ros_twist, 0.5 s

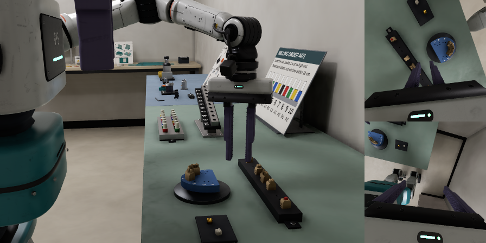R 231 -286 323, 0 0 -100, 0 -100 0, 128. L 496 72 81, -1 0 -100, -89 46 0, 30. Base. Camera 246 -646 336, 17 96 -23, 98 -18 -2

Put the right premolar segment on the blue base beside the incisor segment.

right_twist: {linear: {x: 0.000, y: 0.000, z: 0.000}, angular: {x: 0.00, y: 0.00, z: 0.00}}
right_gripper: {position: 0.128}
left_twist: {linear: {x: 0.104, y: -0.029, z: -0.033}, angular: {x: 0.01, y: 0.01, z: 0.73}}
left_gripper: {position: 0.030}
cmd_vel: {linear: {x: 0.000, y: 0.000}, angular: {z: 0.000}}
